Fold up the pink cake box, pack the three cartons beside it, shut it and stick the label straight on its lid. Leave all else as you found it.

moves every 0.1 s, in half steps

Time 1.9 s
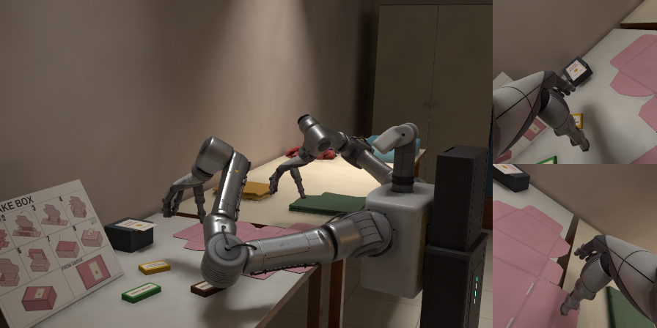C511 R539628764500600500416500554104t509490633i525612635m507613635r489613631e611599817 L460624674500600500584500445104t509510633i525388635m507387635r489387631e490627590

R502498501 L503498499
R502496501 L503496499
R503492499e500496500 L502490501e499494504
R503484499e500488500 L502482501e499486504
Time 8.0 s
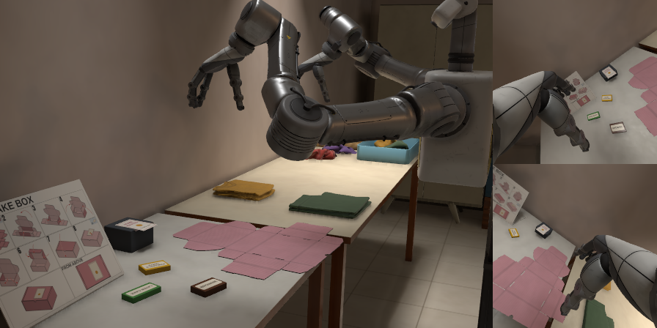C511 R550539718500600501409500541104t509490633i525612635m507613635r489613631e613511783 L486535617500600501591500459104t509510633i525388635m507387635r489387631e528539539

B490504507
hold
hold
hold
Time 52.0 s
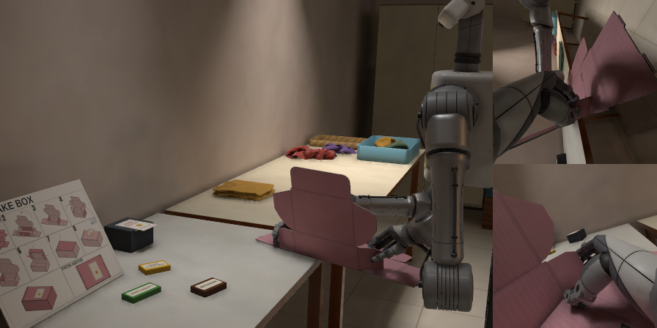C511 R538655712451546426413471540069t512510633i524597635m506594635r488595632e670623735 L596650663430568523475507403000t518454631i525440634m506442633r489443631e609622545

R498514489t498485499i501494501 L443500459497504501500t504470484r500499500e449472455
R497514490t498486500i501495501 L441502465497504501500t504470483r500501499e448472461
R495514490t499500501i501492501m500498500r500496500 L440504471497504501500t504470483m500505497e447472469
R497514490t500511500i501488501m500495500r500494500 L446504478t504469483r500503499
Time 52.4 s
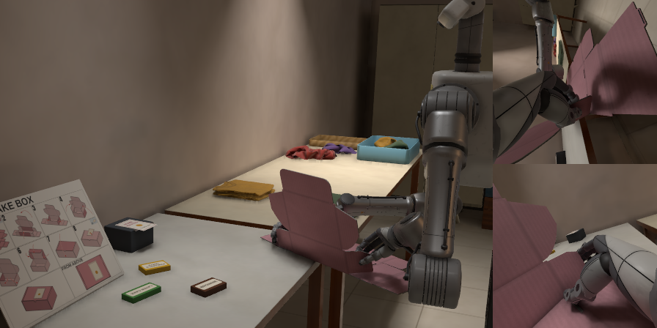C511 R537655712451545426413472540068t512513634i523601635m506593635r488593632e669624735 L586650656432569525472507404000t518455632i525440634m507442633r489444630e598616536

Rt501520498i501481500m500493499 L462504488t504469483r500503499
R500510489t500514498i501481500 L478506496t504469483r500502499
Rt499506499i502484501m500500499 L487506501t504469483m499504498r500499500
Rt499501500i502487502m500502501 Lt504469483r500499500
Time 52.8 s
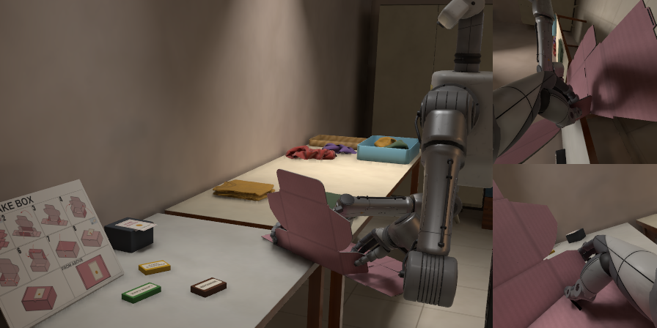C511 R537656712450545426413471541063t513517634i522602634m506589634r488589632e668624735 L584650655432569525472507404000t518454632i525440634m506442633r489444630e595614534

Rt499498500i502489502m500503501 Lt504469483r500501500
Rt498496500i502489501m500503500 Lt504469483r500503499
Rt498494500i503489502m500502500 Lt504469483r500502499
Rt498494500i502490502m500502500r500501500 L491504501t504469483r500499500
R497510492t498490500i502494502m500505500r500506500 L493504502t504469483
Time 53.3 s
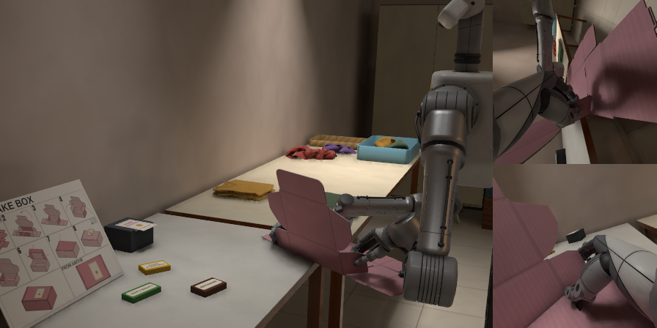C511 R536656712450545426413471540067t513516634i522604634m506593635r488590632e668624735 L583650655432569525472507404000t518454632i525440634m506442633r489445630e595614534

R493508495t497485500i502498501m500509500r500512500 L496502500499500502500t504469483r500501500
R493508497t497483500i502500501m500510500r500513500 L496502500500500500500t504469483r500503499
R493510497t497482500i503501501 L496500500t504469483
R492512499t497481499 Lt504469483r500500499
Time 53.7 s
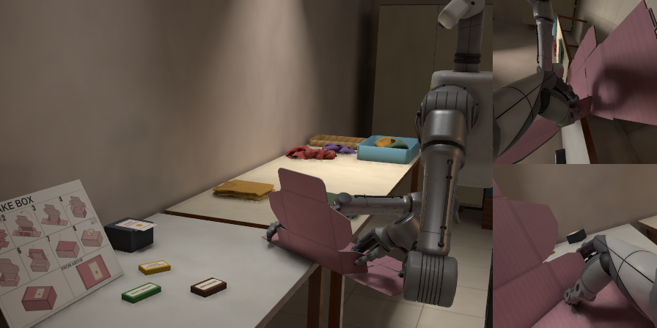C511 R535655713451545425413471540079t512509635i525604636m506603635r488604632e667623736 L583650655432569525472507404000t518454632i525441634m506442633r489445630e595614534

R494514500t497481498 Lt503469483
R493516502t497480497 Lt503469483r500502499
R493516502t497480496r500501500 L490500498t503469483
R496518500t497480495 L468500490495502502500t503469483
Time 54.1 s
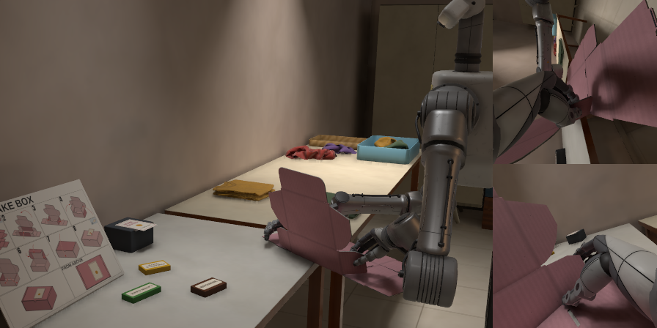C511 R533654714451545425413472540086t511502635i525604636m506604635r488604632e664623737 L582650654432569525472507404000t518454632i525441634m506442633r488444630e595614534

R498520499t497481495 L447500482492506503500t503469483
R498520499t497481495 L439500481490508503500t503469483
R500520500t497481495 L438498483490508503500t503469483i496523488
R500520500 L437500487492506503500t503469483
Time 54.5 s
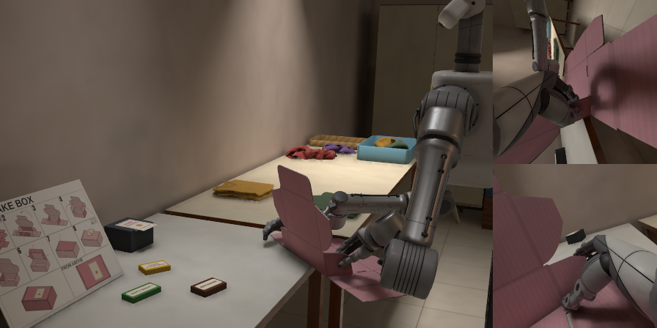C511 R532654714451545425413472540088t510500634i525604636m506604635r488605632e664623737 L570649649432569525467501406000t518454632i524440634m506442633r488445630e583607530

R500520500t497481495 L435500490492506503500t503469483e439462492
R501520498 L434500492492506503500t503469483e438462495
R501520498 L435500497494506504500t503469483e442464500
R501520498t498483495 L436502499493508506500t503469483
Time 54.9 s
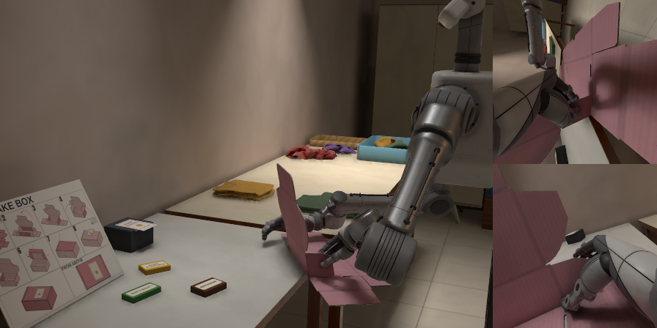C511 R531654715451545425413473540090t510498634i525604636m506604635r488605632e663623737 L557649648431569525463496407000t518454632i524440634m506442633r489445630e571599529

R501520498 L435502501493508506500t503469483r500501500
R501520498t498486495 L437502504493506506500t503469483
R501520498t499489496 L437502508495506507500t503469483
R501520498t499490497 L438502511495508507500t503469483r500499500
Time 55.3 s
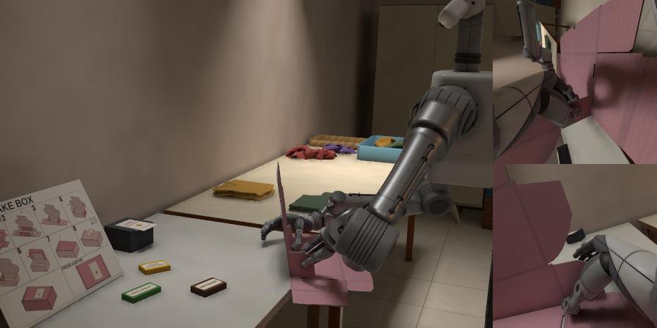C511 R530654715452545425413473540091t510497632i525604636m506604635r488605632e662623738 L543650648430566526458491410000t518454632i524440634m506442633r488445630e561593530

R500520500 L437502513495508507500t503469483
R498518499 L438502517498506506500t503469483
L442502518498506506500t503469483r500503499
R501520498 L445502520497506507500t503469483
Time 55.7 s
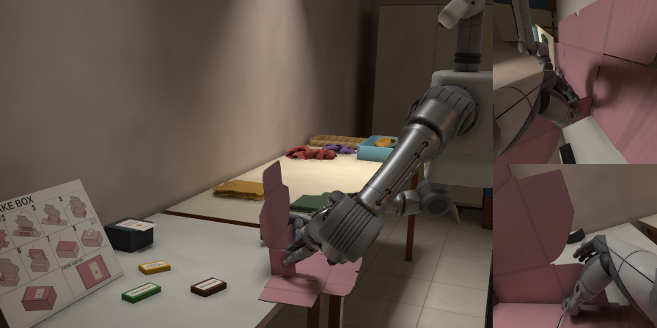C511 R530654715452545425412473540092t510496632i525604636m506604635r488605632e661622738 L531650651429564528454488412000t518454632i524440634m506442633r488445630e553588534

R501520498 L454502519498506506500t503469483
L472502513t503469483r501500500
L487502506499500502500t503469483r500499500
Lt503469483
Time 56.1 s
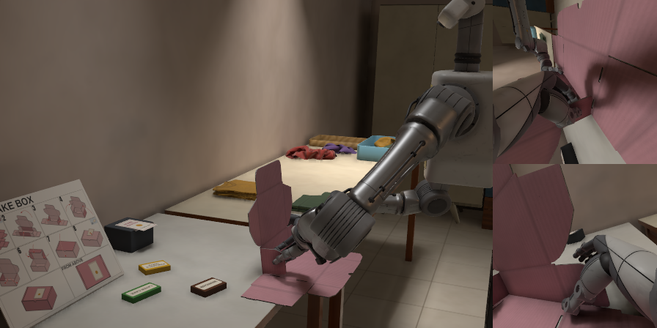C511 R529654715452545425412473540092t510496632i525604636m506604635r488605632e661622738 L526650653428563529453487413000t518454632i524440634m506442633r489444630e550587536

L499500502499500502500t503469483r500502499
Lt503469483i496524487r500503499
Lt503469483
L499502504t503469483
Lt503469483i496524487r500501500
R501516498 L499502502499500502500t503469482
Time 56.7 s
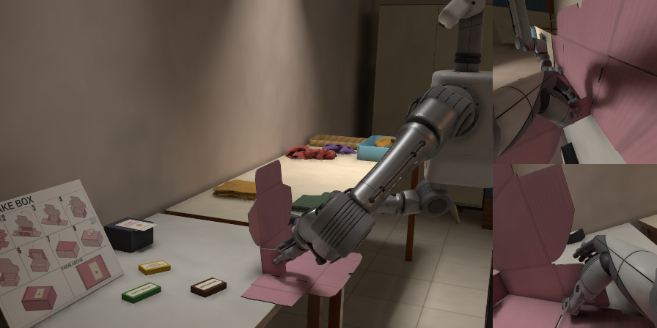C511 R529654715452545425412473540092t510496632i525604636m506604635r488605632e661622738 L526650653428563529453486413000t518454632i524441634m506442633r488445630e550587536

R499510497 L499502497500502504500t503469482r500499500
R494506498 L500502496t503469483
R493502497t499492498 L501504496502502505500t503469483
R492502499 L501504496t502469483r500503499
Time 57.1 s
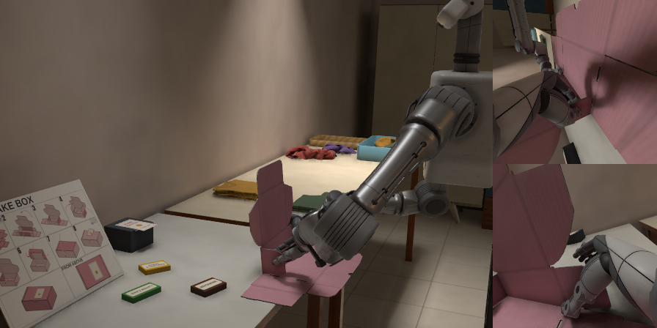C511 R528654716452546425413472540098t509490630i525604636m506604635r488605632e660623738 L526650652427561531452486413000t518454632i524441634m506442633r488444630e552588535

R490500498t500499501m500499500 L502502494502500505500t502469483i497523488
R496498499t501506503m501500500r500497500 Lt502469483
R507498498t501516504i500497500m500498500r500494500 Lt502469483r501502499
R514496497t501515503m500498500 L502500501t502469483r501501500
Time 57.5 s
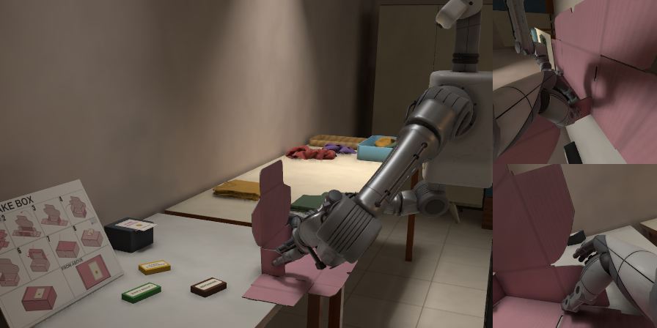C511 R527653716451546426413470539088t510499634i525602636m507603635r488600632e660623738 L525651652426559531452486413000t518454632i524441634m506442633r489444630e554589534

R516492497t501512502i500496501m500497500 Lt502469483
R516490497t500510500i500496500m500496500r500497500 Lt502469483
R515492499t500508500i499495500m500496500 Lt502469483m501504499
R515496499498498499500t500508500i499495500m500496500r500497500 Lt502469483r499500500
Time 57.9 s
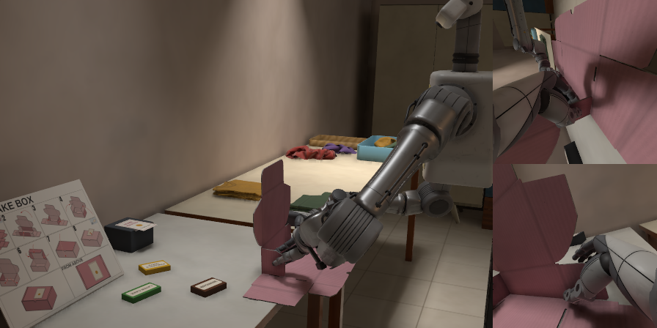C511 R530652715451546426413470539070t512511635i524596636m507598635r488597632e663623737 L525651652426559532452486413000t518454632i524441634m507442634r489444631e554589534

R514498497496496499500t499496499i500502499m500498500r500499500 Lt502469483m500503499
R513500494493496495500t500498499i501500499m500496500r500496500 Lt502469483
R514504492490494492500t500500499i501497499m500495500r500496500 Lt502469483
R514506492488492491500t501504500i500495500m500495500r500496500 Lt502469483
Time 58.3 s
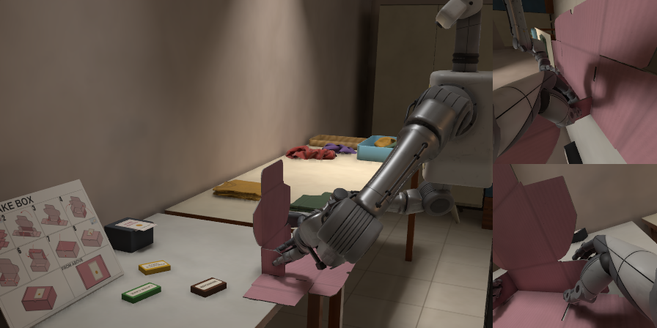C511 R533652714456544422410476537067t512511634i525594635m507593635r488593632e664622739 L525651652426559532452486413000t518454632i524441634m506442634r488444631e554589534

R514506492488492493500t501504500i500494500m500495500r500495500 Lt502469483
R514504492488494493500t501504500i500494500m500495500r500495500 Lt502469483
R513504494489494494500i500494500m500495500r500495500 Lt502469483
R508502495493494495500t500506500m500498500 Lt502469483
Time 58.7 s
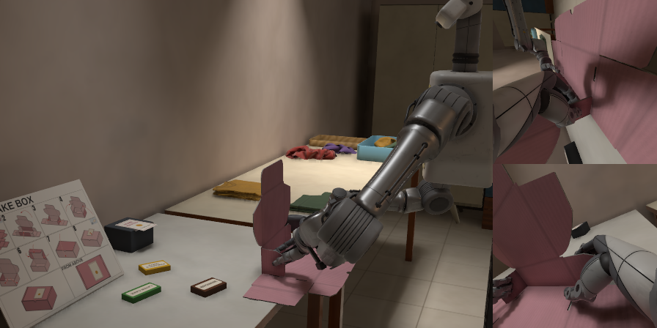C511 R536653712461539416408483535056t513515634i525587635m506587635r488587632e664621741 L525651652426559532452486413000t518454632i524441634m506442634r488444631e554589534

Rt501516498i499492499m500496499 Lt502469483
Rt500511499i499495500m500498500r500501500 Lt502469483
R502500501t499499500i500501500m500501500r500503500 Lt502469483
Rt498486501i501508501m500505500r500504500 Lt502469483
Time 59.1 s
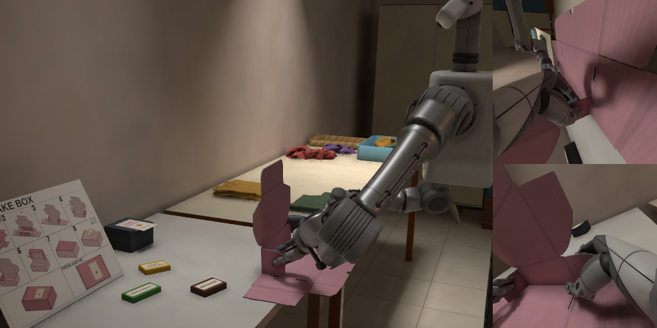C511 R536654712462539416407484534046t514523633i524584635m506586635r488588632e664621741 L525651652426559532452486413000t518454632i524441634m506442634r488444631e554589534

Rt498486501m500505500 Lt502469483
Lt502469483
Lt502469483
Lt502469483
Lt502469483
Lt502469483
Lt502469483
Lt502469483
Lt501469483
Lt501469483
Lt501469483
Lt501469483
Lt501469483
L504498500t501469483
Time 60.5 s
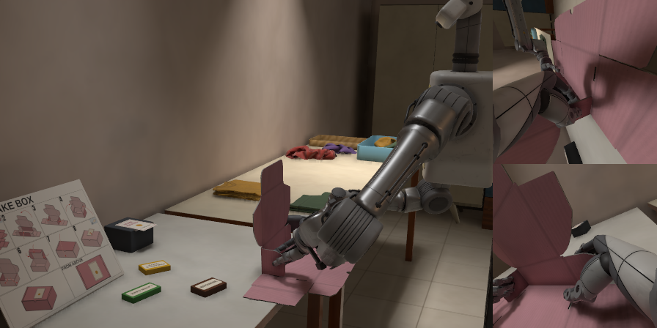C511 R536654712462539416407484534062t512512634i525589636m507590635r488590632e664621741 L525651652426559532452486413000t518454632i524441634m506442634r488444631e554589534

R502498501 L506498500t501469483
L506498500t501469483
Lt501469483
Lt501469483
Lt501469483
R504500500 Lt501469483
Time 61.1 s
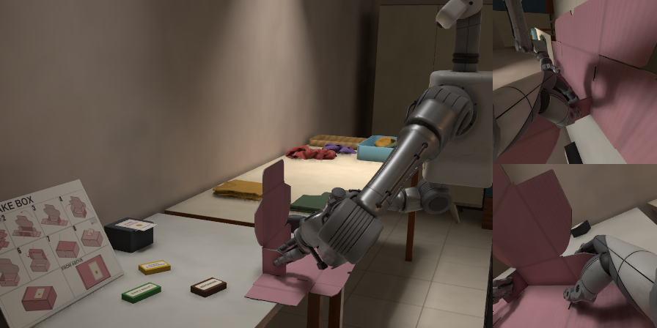C511 R536654712462539416407484534062t512512634i525589636m507590635r488590632e664621741 L526651652426559532452486413000t518454632i524441634m506442634r488444631e554589533

R514502490 Lt501469483
R524504481502504501500 Lt501469483
R526504478506508502500 Lt501469483
R523504479509512504500 Lt501469483
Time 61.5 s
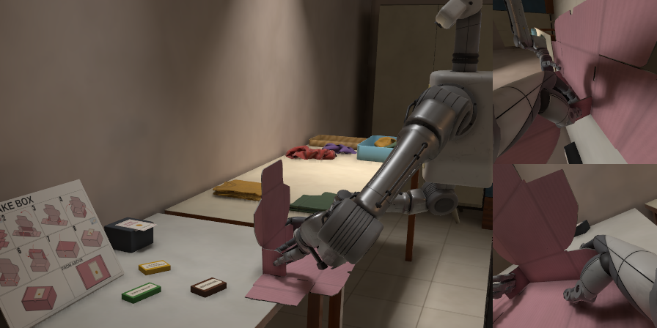C511 R539655710460540418408483536062t512512634i525589636m507590635r488590632e669622739 L526651652426559532452486413000t518454632i524441634m506442634r488444631e554589533

R512506479514516508500 Lt501469483
R505506481517520513500 Lt501470483
R501510485516516515500 Lt501470483m500503498
R501516492515510516500 Lt501470483
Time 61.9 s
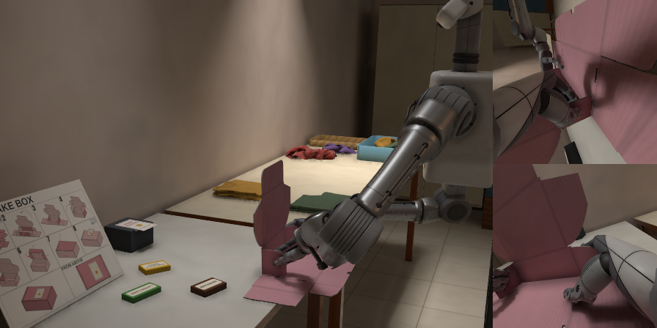C511 R541656707447545428415472544061t512513634i525589636m507590635r488590632e675626728 L526651652426559531452487413000t518454632i524440634m506442633r488444631e554589534

R499520497510506512500 Lt501470483
R498522499508504507500 Lt501468483i497526487m500505499r501505498
Rt499496500 Lt501468483
Rt499495501 Lt501468482
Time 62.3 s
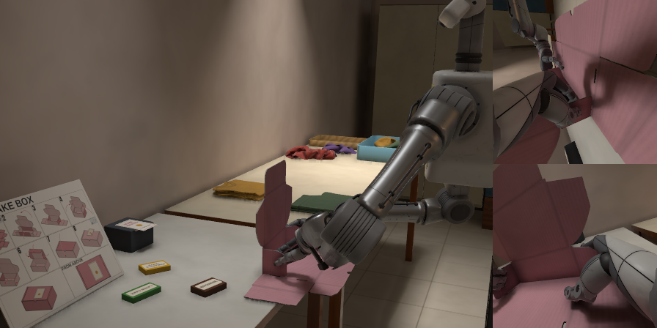C511 R541656706444545430417467546058t513516633i525590636m507590635r488590632e675626727 L527651651426559532452487413000t518454632i523440634m507442634r489445630e554589534

Rt499493501i499500500 Lt501467482r500503499
Rt499492501 Lt501467482
Rt498490501r500501500 Lt500475488i498520491m500503499r500502499
Rt498487500i500502499m500502500r500503500 L500498506t500491496i499507497m500501499r500501500
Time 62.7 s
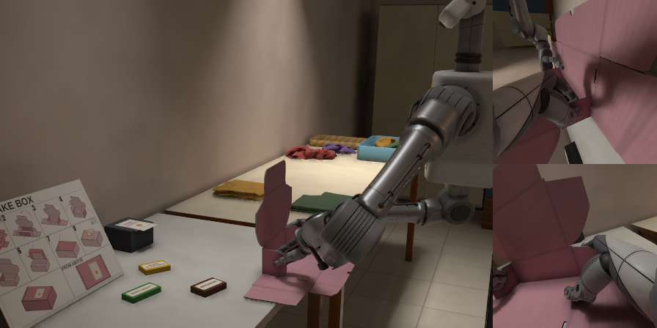C511 R541656706444545430417468546058t513516633i524591636m507590635r488590632e675626727 L527651652426559532452486413000t518455632i524440635m507442634r489446631e554589534

R496520499t498486500 L503500510t500500499i499500500m500500499r500500499
Rt498485500 L507500511t500500499i499500500m500499500r500499500
R499520497t497484500 L507500511t500499500
Rt497483500 L505500510i500500499
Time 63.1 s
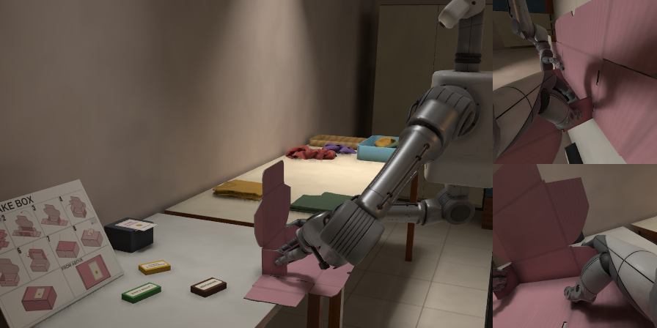C511 R541656706444545430417468546060t513516633i525593635m507592635r488593632e676626726 L528651653426559532452486413002t517458632i523439635m507442634r489445630e554590535

Rt497481500i500499501 L505502510t500500499i499498499m500497500r500497500
Rt497479500 L505502510t499505500i500493500m500492501r500492500
Rt496478500 L504502512t500503500i501495500m500496500r500494500
Rt496477499 L507500515500504500500t499506501i501495501m500495501r500491501
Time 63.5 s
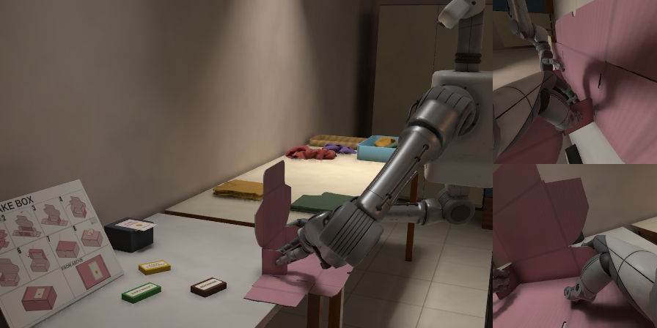C511 R541656707444544430417467546060t513516634i524593635m507592635r488593632e676626727 L529651654426559532452486413010t517462633i523435635m507436635r489440630e554592536

Rt496476498i501499500 L508502518498508499500t499506501i501497501m500496501r500493501
Rt496474497 L509502521498510499500t498509501i501494501m500493501r500491500
Rt496473497 L510502523500510500500t499504500i501497500m499497500r500497500
Rt497481499i500499500r500499500 L509502527500510500500t499505500i500495500m499495500r500495500
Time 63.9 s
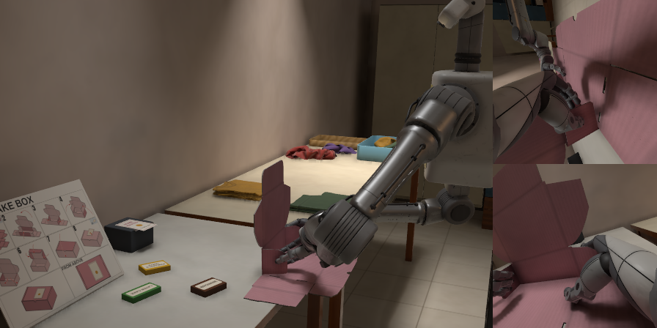C511 R541655707443544430418467546062t513515634i525592635m507592635r488593632e676626727 L531651659428559536447486416028t515473634i525428635m507430636r489429631e552591539

Rt499500500i499494500m500497500r500495500 L510504530501512498500t500501500i500498500m500498500r500498500
Rt500514498i499488499m500494499r500494500 L508502531501512498500t499504500i500495500m500495500r500495500
Rt500520497i499485499m500492499 L501502530498512499500t500501500i500497500m500497500r500497500
Rt499508499i499491499m500497499 L497504531498514499500t499504499i500494500m500495500r500494500
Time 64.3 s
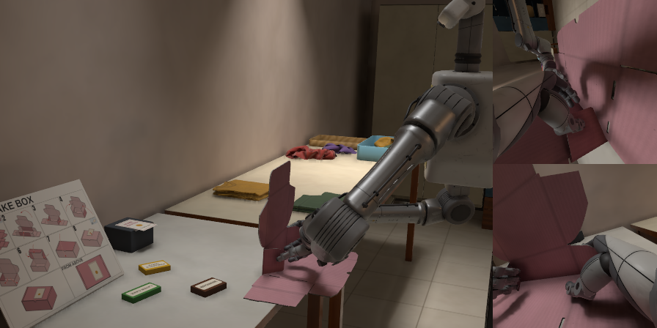C511 R542657707444545431417467546046t515526633i525588635m507587634r488588632e676626728 L533652664431559542441486421036t514477634i525424635m506426635r489426631e547591544

Rt499502500i499488499m500492500r500496500 L494502532500514500500t500501499i500497500m500498500r500497500
Rt498497501r500493500 L491500529500512500500t500503499i500495500m500495500r500495500
Rt498494502i500493500r500491500 L486500525500510500500t499506500i500493500m500493500r500494500
Rt498492502i500495500m500499501r500492500 L490502515t499508500i500493500m500492500r500493500
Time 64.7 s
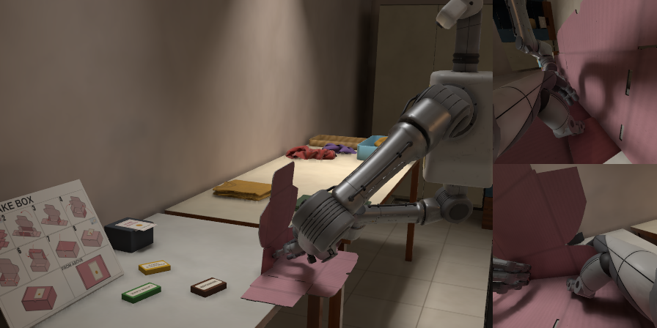C511 R541658707442545432418464545032t516532632i524581635m506579634r488580632e676625729 L531652672435559548433486427047t513482633i525417635m506419636r489419631e542589550

Rt498491502i500497500 L499500504t499504500i500499500m500498500r500498500
Rt498491501 L524496492t499505500i500498500m500497500r500497500
Rt498490501i500498500m500501500 L547492484t499504500
L557490479500498500500t499507500i500494500m500494500r500494500e519508479
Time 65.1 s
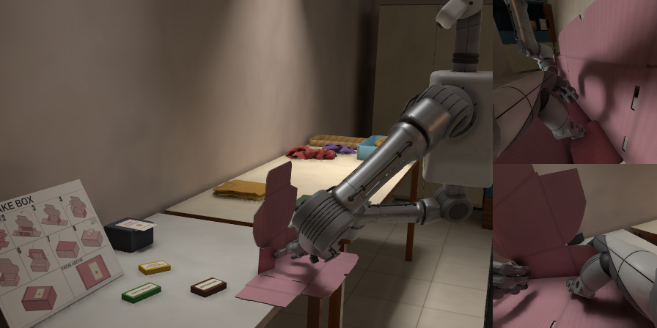C511 R541657707442545432418464545034t515531632i524581636m506579635r489577632e676625729 L535652671436559548433486427058t512488634i525413635m506414636r489414631e543589548

Rt498490502 L558492482503496499500t500503500i500498500m500498500r500497500e524514481
L561498487503494497500t500502500i500496500m500495500r500495500e538530480
Rt498490501 L564502490506490496500t500499500m500497500r500497500e551544483
L564504490506488496500t500502500i500494500m500494500r500494500e560548482
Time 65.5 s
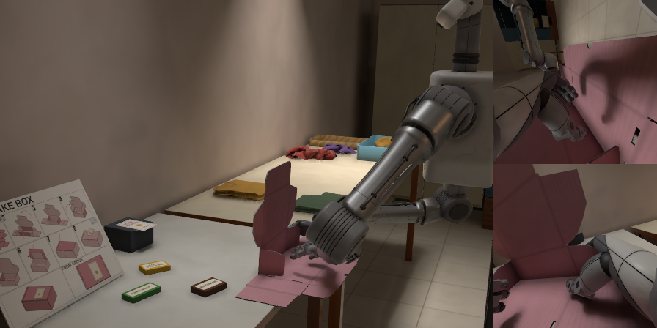C511 R541657707442545432418464545034t515530633i524581636m507580635r489576632e675625729 L548651668435560547436489424066t512491634i525409636m507409636r489409631e551595544

Rt498489501i500499499 L562506489506488496500t500499501i500498500m500498500r500498500e564548484
L562506489506488496500t500503500i500496500m500496500r500496500e566546484
L561504491508488497500t500501500i500499500m500498500r500499500e570542486
L563504492508488497500t499504500i500495500m500495500r500495500
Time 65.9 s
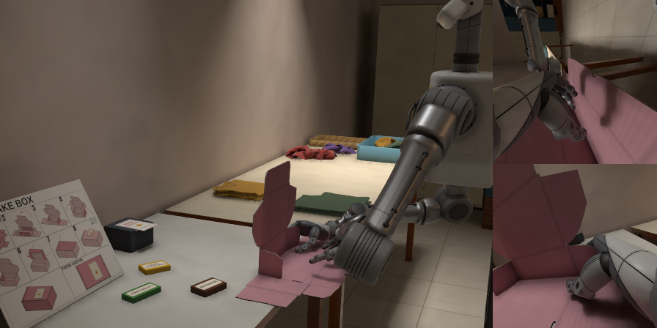C511 R541657707442545432418464545035t515530632i524582635m507580635r489576632e675625729 L561652665433560543443495418072t511493634i525404636m507405636r489404631e565605541

L561504491505488498500t500502500i500498500m500498500r500498500
L563504492506488496500t499504500i500496500m500496500r500496500
L562504489506488496500t500502500i500498500m500498500r500498500
L562506489506488496500t499505500i500495500m500495500r500495500
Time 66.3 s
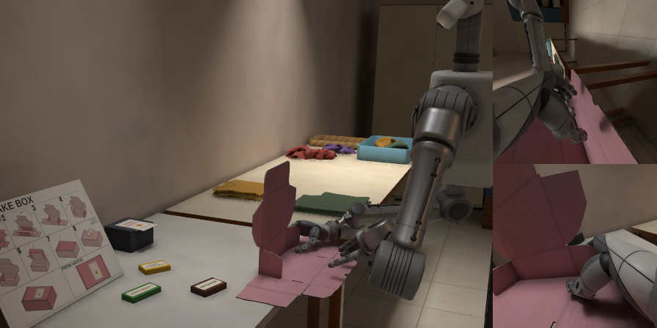C511 R541657707442545432418464545035t515529632i524582635m507580635r489576632e675625729 L574653663431560540451500413080t511497634i525400636m507401636r489400631e582612538

L561508491506488496500t500502500i500498500m500498500r500498500
L555518495508488497500t499504500i500496500m500496500r500496500
L550528498508486497500i500498500e588520499
L546536498506486496500t499505500i500495500m500495500r500495500
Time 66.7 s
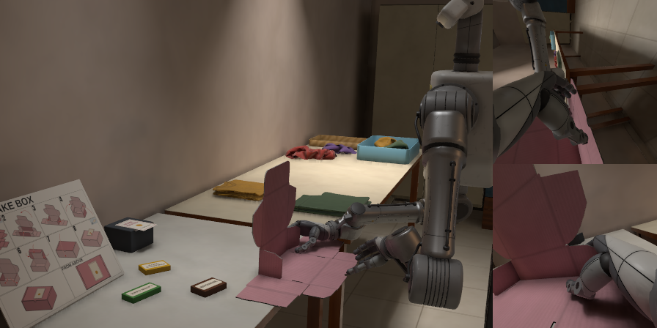C511 R541657707442545432418464545035t515529632i524582635m507580635r489576632e675625729 L586657662429560536459506409089t510502634i525396636m507396636r489396631e601617537

L540534500506488496500t499507500i500494500m500493500r500493500
L528522500t499507499i500494500m500492500r500492500
L515510499503498499500i500496499
L504504500
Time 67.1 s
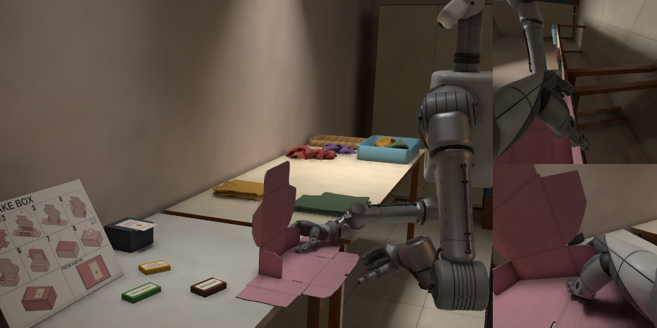C511 R541657707442545432418464545036t515529632i524582635m507580635r489576632e675625729 L592662661428561533465510407104t509509633i525390636m507388636r489387632e613618538

Lt500501500
hold
hold
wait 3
L498500499
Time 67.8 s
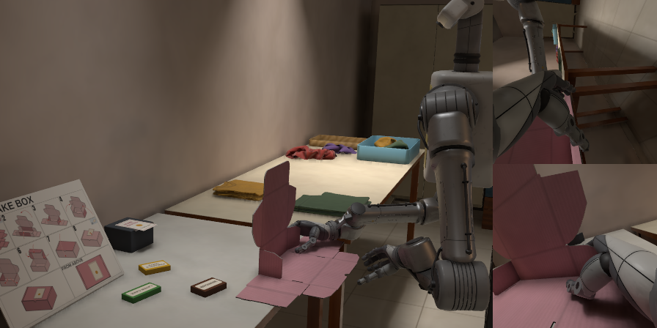C511 R541657707442545432418464545036t515529632i524582635m507580635r489576632e675625729 L592662662428561534465510407104t509510633i525390636m507387636r489387632e613619538

hold
hold
hold
L484464492
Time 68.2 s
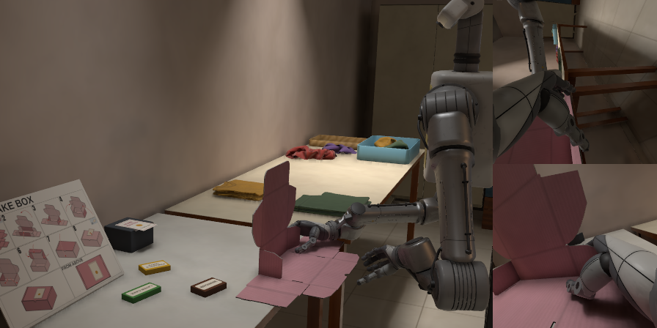C511 R541657707442545432418464545036t515529632i524582635m507580635r489576632e675625729 L591662661428561534465510407104t509510633i525390636m507387636r489387632e612618538

L465434485499500497500
L442444491497498492500
L421470500494498487500e402488505
L405486507494498483500e384482514
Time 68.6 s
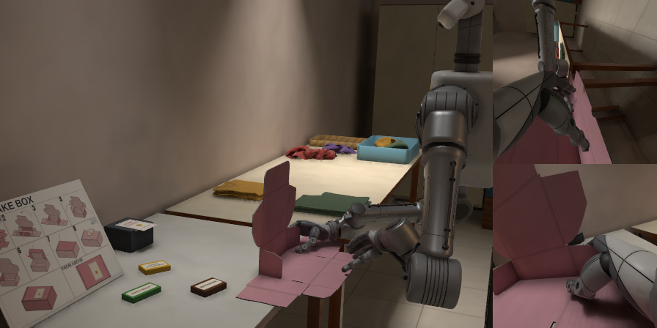C511 R541657707442545432418464545036t515529632i524582635m507580635r489576632e675625729 L577652660432567531466510406104t509510633i525390636m507387636r489387631e598616536

L400492509492498482500
L400496509492498482500
L402496510493498480500
L403498512493496480500
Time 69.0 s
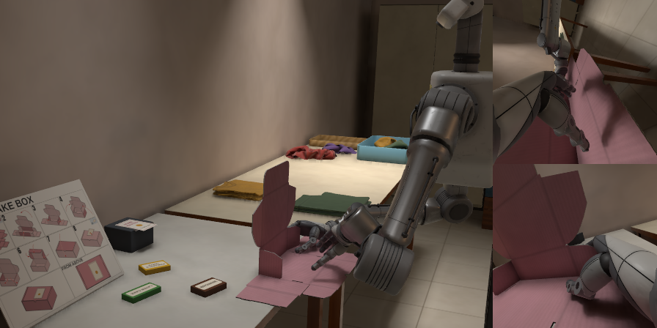C511 R541657707442545432418464545036t515529632i524582635m507580635r489576632e675625729 L558652662441576527468509406104t509510633i525390636m507387636r489387631e573609539

L408504516493496480500
L417514522491496479500
L428522526491496479500
L441526525492496482500
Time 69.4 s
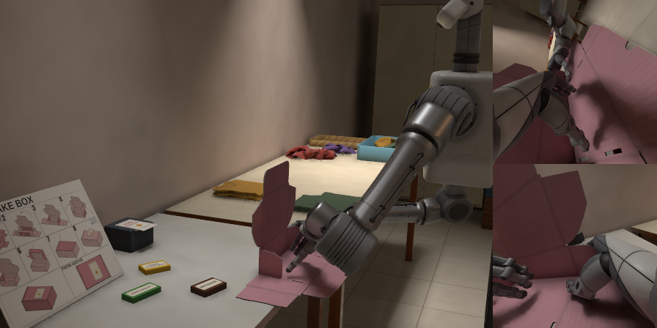C511 R541657707442545432418464545036t515529632i524582635m507580635r489576632e675625729 L539656667454587520473507404104t509510633i525390636m507387636r489387631e555600547

L454526521495496485500
L474526512497498490500
Rm500501500 L492524503
R504504495t498487502i501502501m500504501r500504500 L499520497499500497500
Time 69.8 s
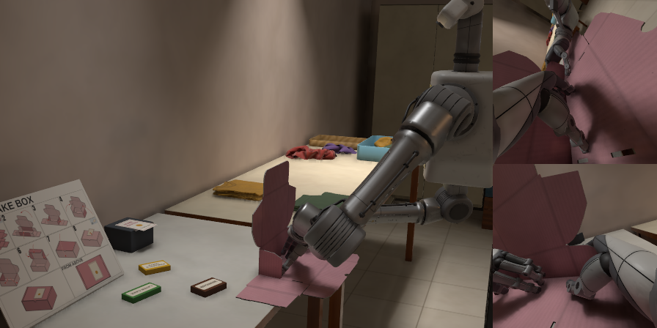C511 R541657707442545432418464545036t515529632i524582635m507580635r489576632e675625729 L534659669459589518474507404104t508512632i524390636m507387636r489387631e549598552

R506500496t497482502i501507501m500509501r500512500 Li501497499
R506496496t497480502i500510500m500512500r500514500 Lt500497501i502496499
R503494497t497479501i500509499r500514499
R504494495t497479500i500506499m500505499 L497520497500498500500i502496498
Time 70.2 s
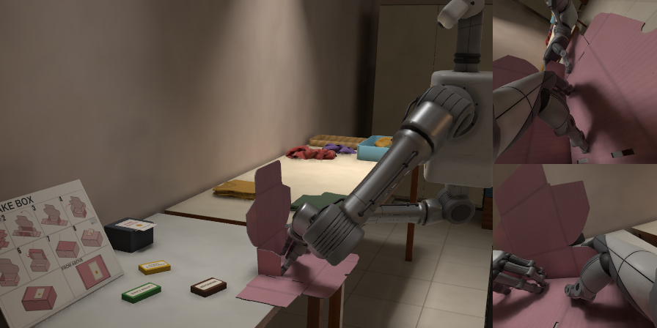C511 R542656706443545432418464545056t514520634i525593635m507592636r488590632e676626727 L534659669459590517474507404104t508512632i523388635m507387636r489387631e548598552

R504494495499498497500t497480500i500504500 Lt501496501i503497499
R500494489493498489500t497482499r500501500 L498518495
R494498487490502481500t498485498 Lt501495502
R494504483494508487500i500499500 Lt501494502i503500500
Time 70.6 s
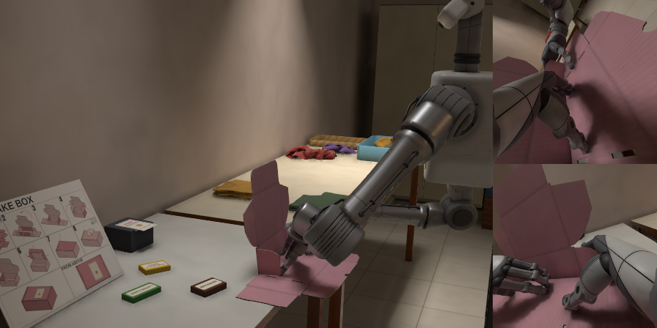C511 R541654705446546430416474547080t510500633i525597635m507594635r488595631e676628719 L534659670459590516475506403104t508513632i524386634m507387636r489387631e549598552

R496510483503514499500t500501500r500497500
R501518487507510509500t501506501r500495500 Lt501493502i503501500
R502524490510504512500 Li504502501
R500526496509500510500t500503501
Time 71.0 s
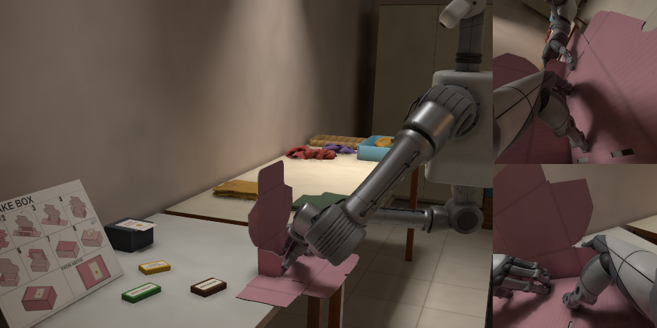C511 R542655703441546434420469551073t511506633i524597635m507594635r488590631e677629712 L534659669458589516475506403104t509512632i524385634m507387636r489387631e549598553

Lt501493502i504503501
Li503504501
R491526496 Lt501493502
Li503505502
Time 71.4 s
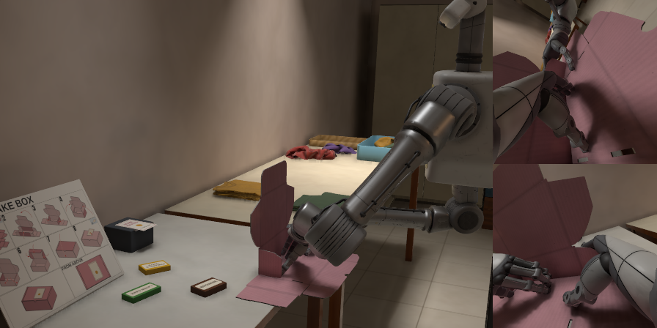C511 R543655703441546433419470551072t512507633i525597635m507594635r488590631e677629712 L534659669458589516475506403104t509511633i525385634m507387636r489387631e549598553

Lt501492502i503506502
Li503506502
Li503506502
L499516497t501491503i503507502
R493524497 L504496495502502501500i503508502e502494490
